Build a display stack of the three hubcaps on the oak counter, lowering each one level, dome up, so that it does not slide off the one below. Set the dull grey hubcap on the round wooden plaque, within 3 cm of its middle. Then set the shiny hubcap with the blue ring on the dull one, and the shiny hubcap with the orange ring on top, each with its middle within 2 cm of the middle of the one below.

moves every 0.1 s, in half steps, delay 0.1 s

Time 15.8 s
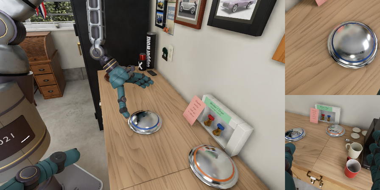C534 R471574273575536556561497421201t500381732i537616735m500616735r463616735e343450234 L492626421562576482460511409202t500649709i537352715m500352715r463352715e433450456

L527502420500510500500e532512464
L519500439498508499500e529510461
L511496466
hold
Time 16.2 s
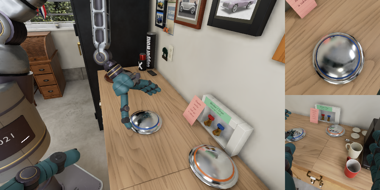C534 R472574273575536556561497421201t500381732i537616735m500616735r463616735e343450234 L498627405560576477453511412202t500649709i537352715m500352715r463352715e438451448

hold
hold
hold
L498498499
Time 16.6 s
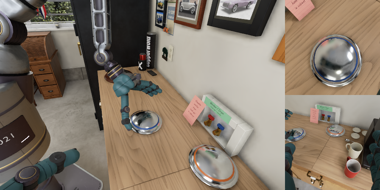C534 R471574273575536556561497421201t500381732i537616735m500616735r463616735e343450234 L498627405561576477453511412202t500649709i537352715m500352715r463352715e438452449

hold
L498498499
hold
hold
hold
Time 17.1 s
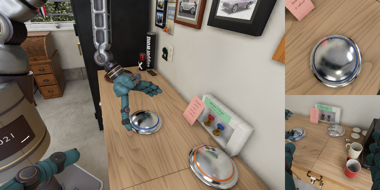C534 R471574273574536556561497421201t500381732i537616735m500616735r463616735e343450234 L499627405561576477453511412202t500649709i537352715m500352715r463352715e438452449

L497516501t500495506i500507503m500507503r500507503
L500536500501500503500t500489510i500513507m500513507r500513507
L500548500t500488511i500513508m500513508r500513508
L500544500t500486511i500511508m500511508r500511508
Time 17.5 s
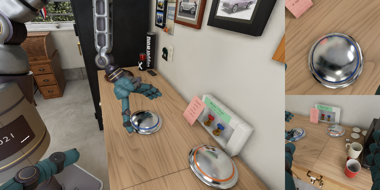C534 R471574273575536556561497421201t500381732i537616735m500616735r463616735e343450234 L499634405560577477453510413202t500641717i537363721m500363721r463363721e443458448

L497534501t500494505i500505504m500505504r500505504
L497524501t500495504i500505504m500505504r500505504e520534502
L496516501t500498501i500501501m500501501r500501501
L496508501t500491504i500505502m500505502r500505502
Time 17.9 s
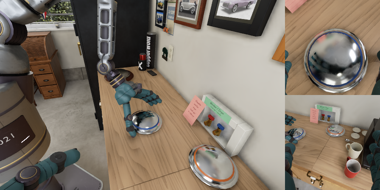C534 R471574273574536556561497421201t500381732i537616735m500616735r463616735e343450234 L499641405560577477453510412202t500633723i537369726m500369726r463369726e447465449

L496502499t500498501i500501501m500501501r500501501
Lt500493504i500504502m500505502r500505502
Lt500487506i500507503m500507503r500507503
Lt500502500i500500501m500500501r500500501
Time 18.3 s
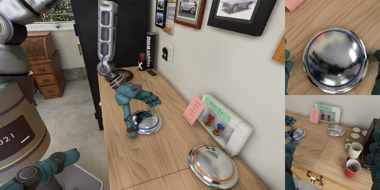C534 R471574273574536556561497421201t500381732i537616735m500616735r463616735e343450234 L499641405560577477453510412202t500626727i537374728m500374728r463374728e448465448

Lt500501499i500499500m500499500r500499500
Lt500496501i500503501m500502501r500502501
Lt500504498i500499499m500499499r500499499
L497496501r500498499
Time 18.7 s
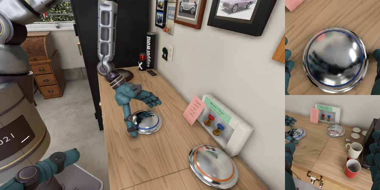C534 R471574273574536556561497421201t500381732i537616735m500616735r463616735e343450234 L499641405560577477453510412202t500627727i537374728m500374728r463374728e448465448

Lm500497499
hold
L498496499i500499500
hold
Lt500494504i500504503m500505503r500504503
L498500499t500488507i500510506m500511506r500510506
